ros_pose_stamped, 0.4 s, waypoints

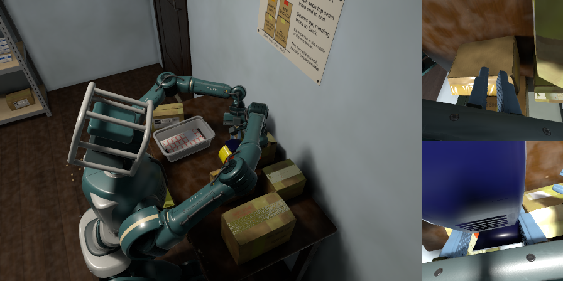R 513 -16 968, -2 0 -100, 2 100 0, 58. L 505 107 912, -29 -47 -84, 86 -51 -1, 13. Base. Camera 43 -683 1895, 28 63 -73, 91 -42 -2
right_pose: {position: {x: 0.5126, y: -0.0156, z: 0.9680}, orientation: {x: -0.008, y: -1.000, z: 0.002, w: 0.009}}
right_gripper: {position: 0.0577}
left_pose: {position: {x: 0.5049, y: 0.1069, z: 0.9124}, orientation: {x: 0.831, y: 0.478, z: -0.250, w: 0.136}}
left_gripper: {position: 0.0135}
base: {forward: 0.0000, left: 0.0000, turn_left: 0.000}

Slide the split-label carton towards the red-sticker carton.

right_pose: {position: {x: 0.5245, y: -0.0157, z: 0.9293}, orientation: {x: -0.007, y: -1.000, z: 0.003, w: 0.011}}
right_gripper: {position: 0.0478}
left_pose: {position: {x: 0.5052, y: 0.1072, z: 0.9127}, orientation: {x: 0.832, y: 0.477, z: -0.250, w: 0.136}}
base: {forward: -0.0002, left: 0.0001, turn_left: 0.000}
